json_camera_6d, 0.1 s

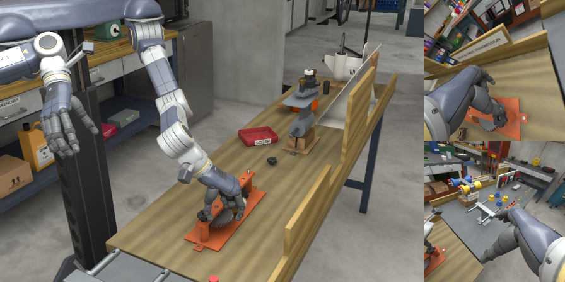R -287 -5 951, 47 84 27, -13 36 -92, 96, tips 15 -12 123, 21 106 124, 4 106 125, -13 107 122, -28 104 102. L 33 189 1062, 2 89 45, -100 1 3, 36, tips 15 -10 125, 15 -79 126, 6 -43 74, -10 -41 66, -21 -39 59. Base. Camera 735, -2 -90 -44
{"right": {"position": [-0.287, -0.005, 0.951], "rotation": [0.875, -0.396, -0.279, -0.130, 0.364, -0.922], "gripper": 0.096, "thumb": [0.015, -0.012, 0.123], "index": [0.021, 0.106, 0.124], "middle": [0.004, 0.106, 0.125], "ring": [-0.013, 0.107, 0.122], "little": [-0.028, 0.104, 0.102]}, "left": {"position": [0.033, 0.189, 1.062], "rotation": [-0.024, 0.448, -0.894, -0.999, 0.009, 0.031], "gripper": 0.036, "thumb": [0.015, -0.010, 0.125], "index": [0.015, -0.079, 0.126], "middle": [0.006, -0.043, 0.074], "ring": [-0.010, -0.041, 0.066], "little": [-0.021, -0.039, 0.059]}, "base": [0.000, 0.000, 0.000]}

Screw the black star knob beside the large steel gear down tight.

{"right": {"position": [-0.287, -0.004, 0.950], "rotation": [0.875, -0.396, -0.280, -0.130, 0.365, -0.922], "gripper": 0.096, "thumb": [0.015, -0.012, 0.123], "index": [0.021, 0.106, 0.124], "middle": [0.004, 0.106, 0.125], "ring": [-0.013, 0.107, 0.122], "little": [-0.028, 0.104, 0.102]}, "left": {"position": [0.015, 0.196, 1.053], "rotation": [-0.028, 0.447, -0.894, -0.999, 0.006, 0.034], "gripper": 0.056, "thumb": [0.018, 0.009, 0.122], "index": [0.015, -0.079, 0.126], "middle": [0.006, -0.044, 0.074], "ring": [-0.010, -0.041, 0.066], "little": [-0.021, -0.039, 0.060]}, "base": [0.000, 0.000, -0.001]}
